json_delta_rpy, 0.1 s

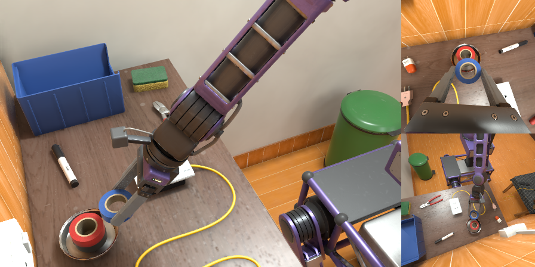R 208 659 822, 17 57 -81, 96 -29 0, 60. Camera -247 686 1414, 66 -27 -70, -39 -92 -1

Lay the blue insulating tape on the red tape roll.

{"arm": {"position": {"x": 1.1, "y": 8.8, "z": -0.3}, "grip": 0.62}}
